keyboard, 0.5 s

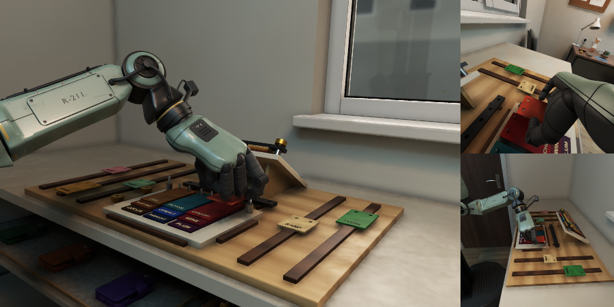R 12 209 654, 23 93 30, 80 -1 -60, 29, tips 22 23 130, 22 89 131, 8 54 78, -14 51 69. Camera 277, 0 20 98, 100 -3 0

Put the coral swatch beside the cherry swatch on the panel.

> a20 f2 w31 x15
